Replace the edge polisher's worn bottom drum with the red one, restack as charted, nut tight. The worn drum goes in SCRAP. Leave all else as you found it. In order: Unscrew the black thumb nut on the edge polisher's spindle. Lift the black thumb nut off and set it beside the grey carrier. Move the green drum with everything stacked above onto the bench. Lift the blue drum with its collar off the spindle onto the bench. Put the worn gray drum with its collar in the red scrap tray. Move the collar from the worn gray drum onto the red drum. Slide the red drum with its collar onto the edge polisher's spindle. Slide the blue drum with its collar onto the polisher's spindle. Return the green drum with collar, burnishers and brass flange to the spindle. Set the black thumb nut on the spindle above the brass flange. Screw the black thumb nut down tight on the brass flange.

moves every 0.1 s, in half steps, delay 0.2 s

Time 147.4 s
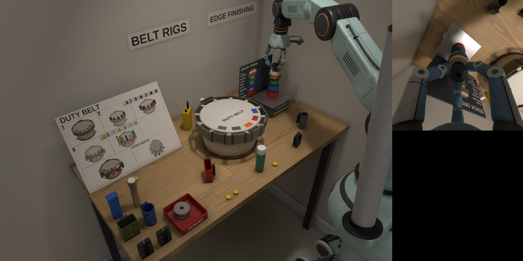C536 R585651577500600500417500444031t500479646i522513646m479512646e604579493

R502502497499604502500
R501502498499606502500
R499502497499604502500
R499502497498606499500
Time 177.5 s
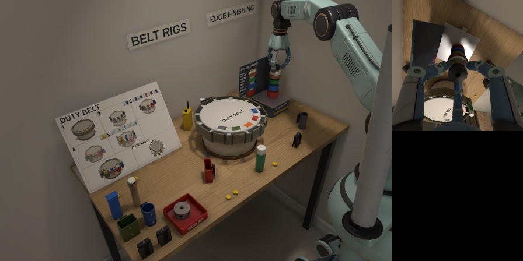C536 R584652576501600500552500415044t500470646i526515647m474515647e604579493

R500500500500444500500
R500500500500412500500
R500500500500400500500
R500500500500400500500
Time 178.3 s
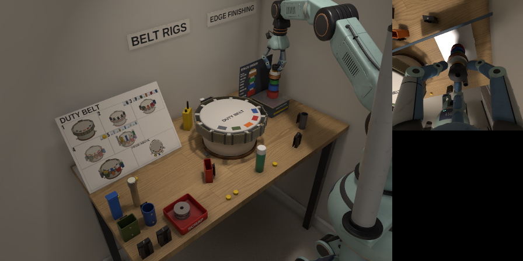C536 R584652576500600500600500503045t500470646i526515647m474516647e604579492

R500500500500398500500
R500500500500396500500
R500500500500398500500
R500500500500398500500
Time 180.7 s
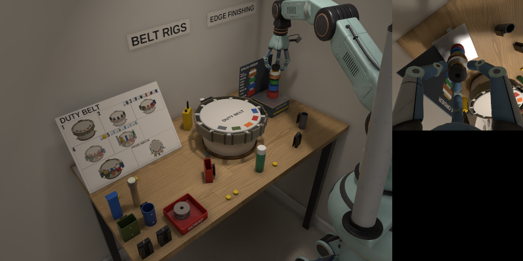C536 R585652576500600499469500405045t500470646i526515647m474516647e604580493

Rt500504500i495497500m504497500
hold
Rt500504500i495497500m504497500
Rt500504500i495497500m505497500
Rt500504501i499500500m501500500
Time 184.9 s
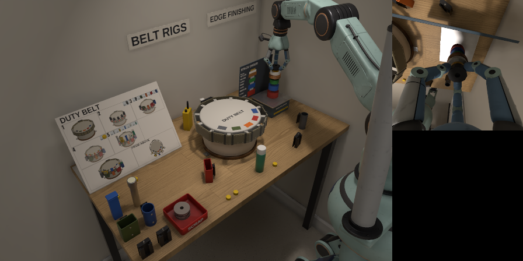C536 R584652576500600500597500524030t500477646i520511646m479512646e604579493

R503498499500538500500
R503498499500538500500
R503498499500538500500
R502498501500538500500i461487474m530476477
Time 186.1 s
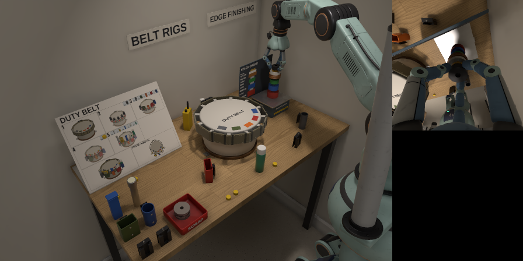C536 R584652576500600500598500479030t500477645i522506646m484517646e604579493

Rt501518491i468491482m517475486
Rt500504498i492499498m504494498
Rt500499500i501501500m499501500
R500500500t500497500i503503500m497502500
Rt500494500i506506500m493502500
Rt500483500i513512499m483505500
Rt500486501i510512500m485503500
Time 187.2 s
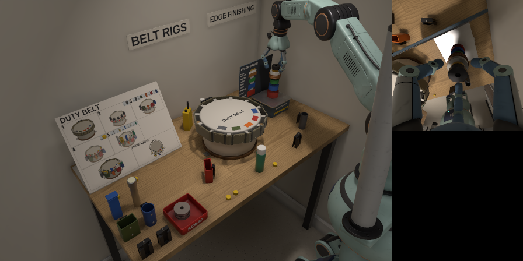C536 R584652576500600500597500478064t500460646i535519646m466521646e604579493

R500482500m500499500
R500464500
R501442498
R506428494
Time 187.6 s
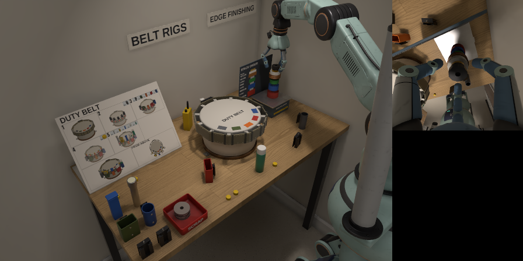C536 R584649576500600500597500478064t500460646i535519646m466520646e604578492

R515426483
R524436470
R536448454
R549462440
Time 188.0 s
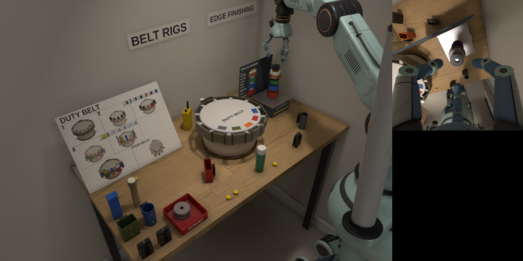C536 R586635574500600500597500478064t500460646i535519646m466520646e606571488

R559476428
R563484423
R559486428
R550488439
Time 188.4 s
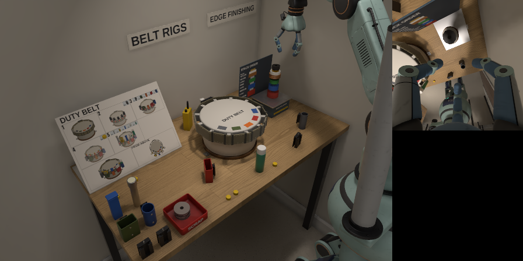C536 R597627560500600501597500478064t500460646i535519646m466520646e612553473

R535492456
R522496474
R510498487
hold
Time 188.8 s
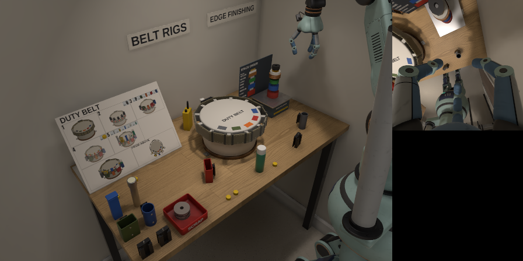C536 R607625548500600500597500478064t500460646i535519646m466520646e615545463

hold
hold
hold
hold
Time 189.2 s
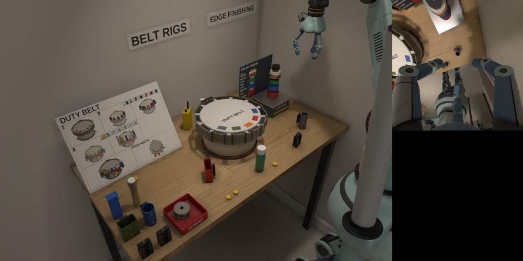C536 R608625547500600500597500478064t500460646i535519646m466520646e616545462

hold
hold
hold
hold
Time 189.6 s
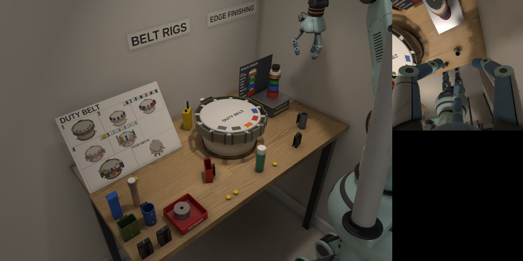C536 R608625547500600500597500478064t500460646i535519646m466520646e616545463

hold
hold
hold
hold
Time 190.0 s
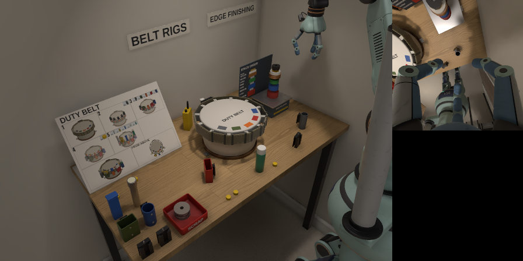C536 R608625547500600500597500478064t500460646i535519646m466520646e616545463

done
